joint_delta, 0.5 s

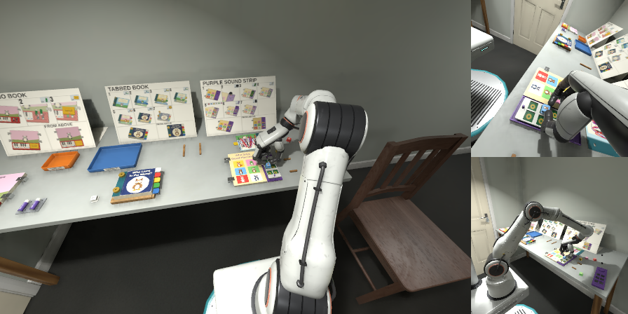R joints 24 31 86 -2 103 -145, 553 -113 30, -19 -1 -98, 11 99 -3, 4, tips 24 48 154, 25 83 157, 9 63 89, -14 61 80, -31 60 72. Torso joints 370. Base. Camera 22 140 639, 70 -13 -70, -19 -98 0

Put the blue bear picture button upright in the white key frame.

R488552433439583526496t501508496i501493497m500500500r500500500l500500500 B500500500
